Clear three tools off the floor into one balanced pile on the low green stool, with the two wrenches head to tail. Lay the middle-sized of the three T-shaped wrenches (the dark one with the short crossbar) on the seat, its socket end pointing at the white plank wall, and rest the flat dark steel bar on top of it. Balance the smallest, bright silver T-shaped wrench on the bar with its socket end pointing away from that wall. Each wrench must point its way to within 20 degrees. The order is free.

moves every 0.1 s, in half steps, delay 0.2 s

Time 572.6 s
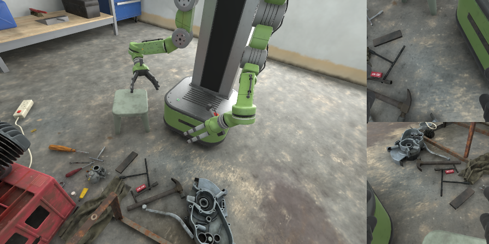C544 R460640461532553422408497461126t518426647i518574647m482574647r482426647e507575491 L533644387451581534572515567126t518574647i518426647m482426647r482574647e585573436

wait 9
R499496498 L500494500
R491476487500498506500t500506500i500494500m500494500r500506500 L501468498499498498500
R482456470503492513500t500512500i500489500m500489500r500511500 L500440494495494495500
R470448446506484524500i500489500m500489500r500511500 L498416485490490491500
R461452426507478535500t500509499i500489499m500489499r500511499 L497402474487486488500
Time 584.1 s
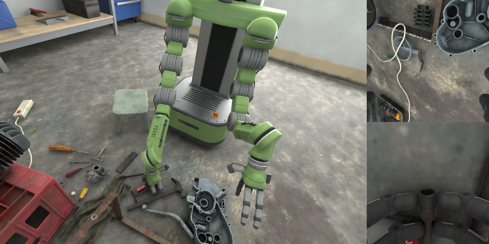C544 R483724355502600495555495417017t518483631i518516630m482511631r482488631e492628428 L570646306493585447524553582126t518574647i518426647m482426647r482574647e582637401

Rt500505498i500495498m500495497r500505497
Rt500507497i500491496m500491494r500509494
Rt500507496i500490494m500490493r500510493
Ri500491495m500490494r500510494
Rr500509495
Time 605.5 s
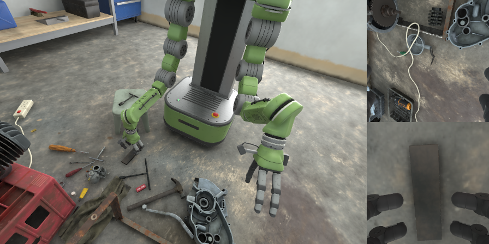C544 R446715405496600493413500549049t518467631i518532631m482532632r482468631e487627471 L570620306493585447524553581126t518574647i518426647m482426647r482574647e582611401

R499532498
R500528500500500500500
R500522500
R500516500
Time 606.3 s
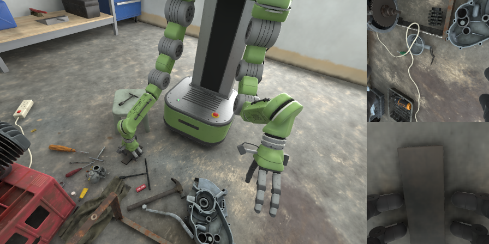C544 R445726404500600499413500549049t518467631i518532631m482532631r482468631e480623460 L570620306493585447524553581126t518574647i518426647m482426647r482574647e582611401

R504498501501496498500t500505500i500495500m500495500r500505500
R504498501501494498500
R504496501500494500500r500505500
R502496501500496500500t500504500i500495500m500494500r500505500
Rt500505500i500495500m500494500r500505500
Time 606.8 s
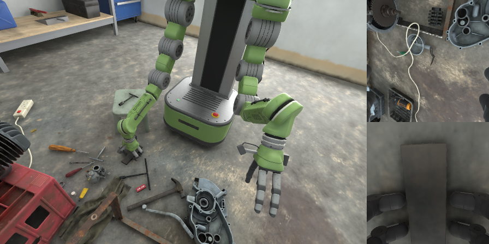C544 R445726405500600500412501547043t518471631i518529631m482529631r482471631e480623460 L570620306493585447524553581126t518574647i518426647m482426647r482574647e582611401

Ri500499500m500499500r500501500
Rt500501498i500495498m500495497r500505498
Rt500506496i500488494m500488494r500512494
Rt500511494i500481491m500481490r500519491
Ri500481491m500480491r500519491
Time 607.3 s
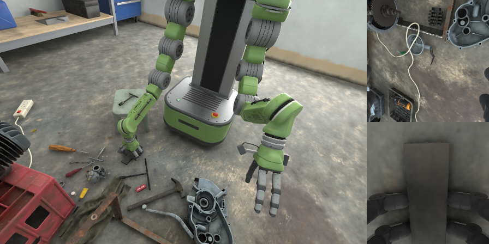C544 R446726405500600500411500546037t518474632i518527631m482527631r482474631e481623461 L570620306493585447524553581126t518574647i518426647m482426647r482574647e582611401

Rm500481491
hold
Rm500482492
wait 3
R501496498
hold
R500494500
hold
hold
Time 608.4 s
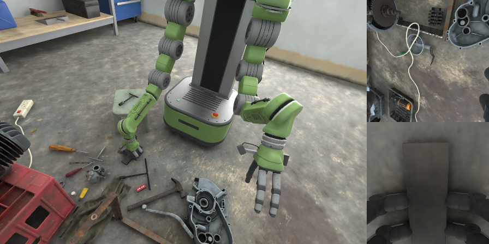C544 R446726404500600500411501546034t518475630i518525630m482525630r482475630e481623461 L570620306493585447524553581126t518574647i518426647m482426647r482574647e582611401

hold
R501470498
R501442498
R496416499492500506500
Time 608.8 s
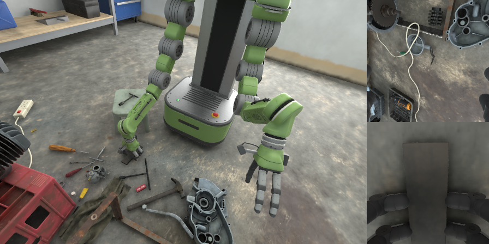C544 R446725405501600500411501546034t518475630i518525630m482525630r482475630e481623461 L570620306493585447524553582126t518574647i518426647m482426647r482574647e582611401

R495396503485500510500
R492388506477500514500e545522577
R485388508472500519500e543518575
R478392512469500522500e542512570
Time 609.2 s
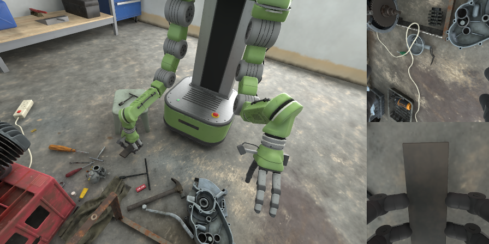C544 R445706405495600492411499545034t518475630i518525630m482525630r482475630e487627471 L570620306493585447524553581126t518574647i518426647m482426647r482574647e582611401

R470392512469500522500e537504560
R462396518475502522500e529500546
R456400523481502522500e520498531
R448406529491502516500
